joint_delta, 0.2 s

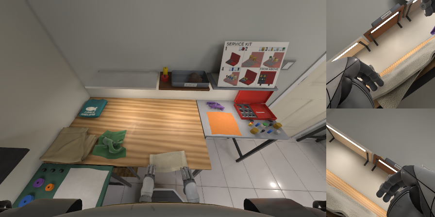R joints -5 35 -84 81 -100 -80 135, 277 -126 52, 78 11 -62, 61 8 79, 56, tips 13 15 134, 25 87 135, 7 87 135, -11 87 131. L joints -3 25 -84 73 -89 -74 130, 296 67 -8, 65 -6 -76, -75 6 -65, 71, tips 11 -7 134, 25 -94 135, 6 -94 135, -12 -95 131. Torso joints 921. Base. Head 0 48. Camera 130 -1 838, 67 0 -74, 0 -100 0

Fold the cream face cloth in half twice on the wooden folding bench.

R500500500500500500500499t500500500i500500500r500500500 L498505501515502501490499t500499500i500501500m500501500r500500500 B500500500
